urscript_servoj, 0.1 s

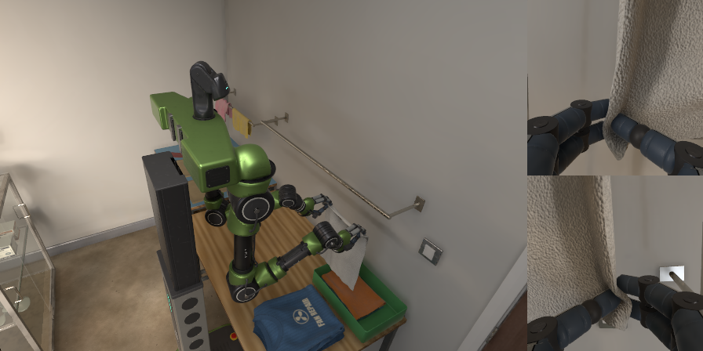R joints 10 -10 132 11 -81 -13, 574 -247 475, 99 10 -14, 14 0 99, 0, tips 0 -4 140, 12 9 144, -12 10 145. L joints -39 2 119 -21 -85 28, 574 -35 475, 98 -11 -14, -14 1 -99, 0, tips 0 5 140, 12 -9 145, -12 -11 145. Torso joints 842. Base. Camera -241 -885 1349, 41 74 -54, 88 -47 3
servoj([0.1661, -0.1710, 2.2983, 0.1917, -1.4115, -0.2221]) # right
rq_move(255) # right
set_thumb([0.000, -0.004, 0.140]) # right
set_index([0.012, 0.009, 0.144]) # right
set_middle([-0.012, 0.010, 0.145]) # right
servoj([-0.6858, 0.0376, 2.0843, -0.3706, -1.4788, 0.4950]) # left
rq_move(255) # left
set_thumb([0.000, 0.005, 0.140]) # left
set_index([0.012, -0.009, 0.145]) # left
set_middle([-0.012, -0.011, 0.145]) # left
set_torso([0.842])
set_base([0.000, 0.000, 0.0000])

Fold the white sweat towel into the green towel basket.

servoj([0.1597, -0.1732, 2.3021, 0.1863, -1.4104, -0.2173]) # right
rq_move(254) # right
set_thumb([0.000, 0.016, 0.127]) # right
set_index([0.012, -0.012, 0.133]) # right
set_middle([-0.012, -0.011, 0.134]) # right
servoj([-0.6827, 0.0332, 2.0900, -0.3684, -1.4776, 0.4919]) # left
set_thumb([0.000, -0.015, 0.127]) # left
set_index([0.012, 0.012, 0.134]) # left
set_middle([-0.012, 0.011, 0.134]) # left
set_base([0.009, -0.040, -0.0014])
